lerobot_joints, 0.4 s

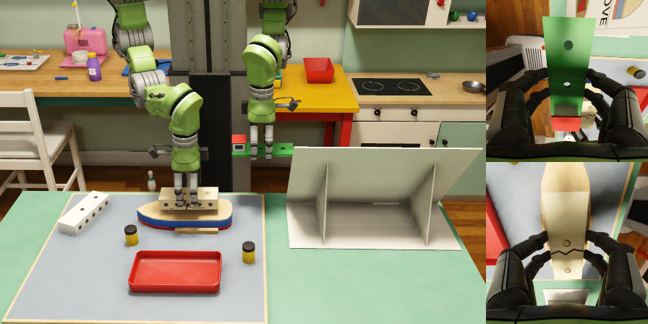R joints -26 -9 49 71 123 144 -32, 446 -16 871, 0 0 -100, -100 -2 0, 49, tips 18 -32 146, 18 32 146, -18 32 146, -18 -32 146. L joints -7 -58 95 76 117 151 -55, 362 165 957, 0 0 -100, 100 2 0, 52, tips 19 34 146, 18 -34 146, -18 -34 146, -18 34 147. Torso joints 733. Base. Camera 1451 144 1585, -85 -2 -52, -2 100 0
{"right_j1.pos": -26.4, "right_j2.pos": -8.9, "right_j3.pos": 48.6, "right_j4.pos": 71.4, "right_j5.pos": 122.8, "right_j6.pos": 144.1, "right_j7.pos": -31.7, "right_grip.pos": 39, "right_thumb_x.pos": 18.5, "right_thumb_y.pos": -32.3, "right_thumb_z.pos": 146.3, "right_index_x.pos": 18.4, "right_index_y.pos": 32.3, "right_index_z.pos": 146.3, "right_middle_x.pos": -18.4, "right_middle_y.pos": 32.3, "right_middle_z.pos": 146.3, "right_ring_x.pos": -18.4, "right_ring_y.pos": -32.3, "right_ring_z.pos": 146.4, "left_j1.pos": -6.6, "left_j2.pos": -57.6, "left_j3.pos": 95.3, "left_j4.pos": 76.3, "left_j5.pos": 117.1, "left_j6.pos": 151.4, "left_j7.pos": -55.0, "left_grip.pos": 42, "left_thumb_x.pos": 18.8, "left_thumb_y.pos": 34.4, "left_thumb_z.pos": 146.5, "left_index_x.pos": 18.4, "left_index_y.pos": -34.1, "left_index_z.pos": 146.4, "left_middle_x.pos": -18.4, "left_middle_y.pos": -34.2, "left_middle_z.pos": 146.3, "left_ring_x.pos": -18.4, "left_ring_y.pos": 34.4, "left_ring_z.pos": 146.6, "t1.pos": 733.5, "forward.pos": 0.0, "left.pos": 0.0, "turn_left.pos": 0.0}

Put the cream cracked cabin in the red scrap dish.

{"right_j1.pos": -26.0, "right_j2.pos": -12.0, "right_j3.pos": 64.7, "right_j4.pos": 62.4, "right_j5.pos": 114.6, "right_j6.pos": 154.1, "right_j7.pos": -40.2, "right_grip.pos": 27, "right_thumb_x.pos": 18.5, "right_thumb_y.pos": -19.9, "right_thumb_z.pos": 143.4, "right_index_x.pos": 18.4, "right_index_y.pos": 12.4, "right_index_z.pos": 141.7, "right_middle_x.pos": -18.4, "right_middle_y.pos": 12.4, "right_middle_z.pos": 141.6, "right_ring_x.pos": -18.4, "right_ring_y.pos": -12.0, "right_ring_z.pos": 141.7, "left_j1.pos": -6.6, "left_j2.pos": -53.1, "left_j3.pos": 89.0, "left_j4.pos": 80.5, "left_j5.pos": 111.3, "left_j6.pos": 158.0, "left_j7.pos": -60.8, "left_grip.pos": 30, "left_thumb_x.pos": 18.8, "left_thumb_y.pos": 20.2, "left_thumb_z.pos": 143.7, "left_index_x.pos": 18.4, "left_index_y.pos": -13.3, "left_index_z.pos": 141.7, "left_middle_x.pos": -18.4, "left_middle_y.pos": -13.4, "left_middle_z.pos": 141.6, "left_ring_x.pos": -18.4, "left_ring_y.pos": 14.1, "left_ring_z.pos": 141.9, "t1.pos": 736.4, "forward.pos": -0.1, "left.pos": 0.0, "turn_left.pos": 0.0}
